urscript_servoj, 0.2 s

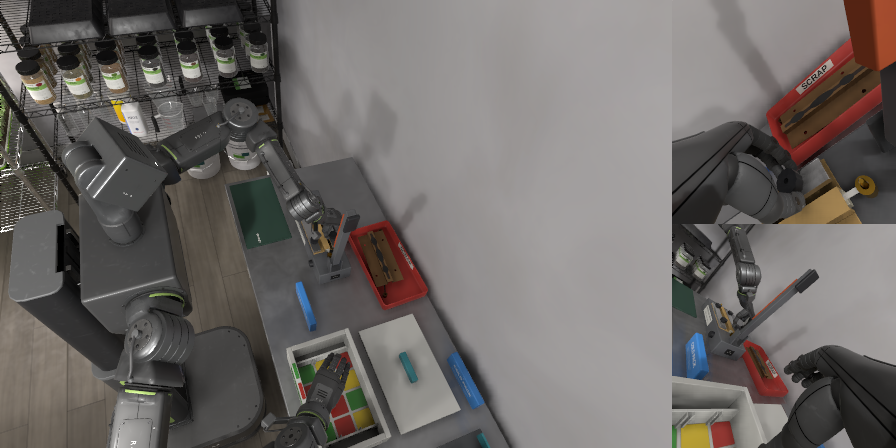R joints 118 118 -119 126 124 -47 -55, 365 -340 1041, 31 33 -89, 61 65 45, 81, tips 13 -11 103, 18 89 104, 3 89 105, -11 90 102, -24 88 86. L joints 95 31 -115 106 48 -66 96, 548 88 934, 0 0 -100, -100 -9 0, 20, tips 13 -23 105, 20 -55 106, 5 -56 105, -8 -34 55, -17 -33 50. Torso joints 749. Base. Camera 232 -575 1978, 26 54 -80, 93 -35 7
servoj([2.0660, 2.0667, -2.0748, 2.1957, 2.1712, -0.8257, -0.9514]) # right
rq_move(0) # right
set_thumb([0.013, -0.011, 0.103]) # right
set_index([0.018, 0.089, 0.104]) # right
set_middle([0.003, 0.089, 0.105]) # right
set_ring([-0.011, 0.090, 0.102]) # right
set_little([-0.024, 0.088, 0.086]) # right
servoj([1.6656, 0.5378, -2.0030, 1.8456, 0.8375, -1.1464, 1.6748]) # left
rq_move(193) # left
set_thumb([0.013, -0.023, 0.105]) # left
set_index([0.020, -0.055, 0.106]) # left
set_middle([0.005, -0.056, 0.105]) # left
set_ring([-0.008, -0.034, 0.055]) # left
set_little([-0.017, -0.033, 0.050]) # left
set_torso([0.749])
set_base([0.000, 0.000, 0.0000])

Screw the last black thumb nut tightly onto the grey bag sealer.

servoj([2.0675, 2.0647, -2.0640, 2.1969, 2.1710, -0.8321, -0.9396]) # right
set_thumb([0.013, -0.010, 0.104]) # right
set_little([-0.023, 0.088, 0.086]) # right
servoj([1.6889, 0.5335, -2.0217, 1.8477, 0.8525, -1.1370, 1.6808]) # left
rq_move(247) # left
set_thumb([0.015, -0.043, 0.098]) # left
set_index([0.018, -0.045, 0.102]) # left
set_middle([0.004, -0.046, 0.101]) # left
set_ring([-0.008, -0.034, 0.053]) # left
set_little([-0.017, -0.033, 0.048]) # left
set_torso([0.746])
